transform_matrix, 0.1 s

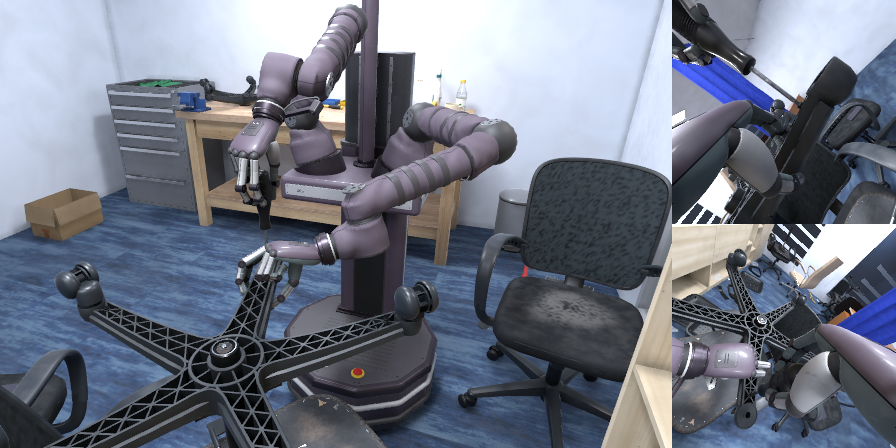R 649 -11 1063, 0 1 -100, 99 -12 0, 26, tips 18 19 140, 23 58 140, 6 62 139, -9 37 57, -23 36 52. L 723 2 884, 46 -45 -77, -19 80 -57, 44, tips 16 -9 140, 24 -67 142, 6 -70 141, -9 -36 58, -23 -36 52. Camera 1365 404 1370, -86 -32 -41, -34 94 0
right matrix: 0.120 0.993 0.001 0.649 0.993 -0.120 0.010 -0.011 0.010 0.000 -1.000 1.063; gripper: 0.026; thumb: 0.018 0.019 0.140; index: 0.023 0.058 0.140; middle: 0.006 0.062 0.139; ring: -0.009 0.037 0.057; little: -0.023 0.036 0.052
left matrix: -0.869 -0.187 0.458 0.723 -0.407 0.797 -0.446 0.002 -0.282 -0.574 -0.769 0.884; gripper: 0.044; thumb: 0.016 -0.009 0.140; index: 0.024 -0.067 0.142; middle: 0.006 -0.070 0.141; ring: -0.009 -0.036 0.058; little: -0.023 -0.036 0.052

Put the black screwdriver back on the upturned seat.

right matrix: 0.121 0.993 0.001 0.650 0.993 -0.121 0.008 -0.011 0.009 0.000 -1.000 1.063; gripper: 0.011; thumb: 0.015 0.044 0.134; index: 0.022 0.047 0.136; middle: 0.006 0.049 0.134
left matrix: -0.869 -0.187 0.458 0.723 -0.406 0.800 -0.443 0.002 -0.284 -0.571 -0.771 0.884; gripper: 0.029; thumb: 0.016 -0.040 0.133; index: 0.022 -0.050 0.137; middle: 0.005 -0.054 0.136; ring: -0.009 -0.037 0.058
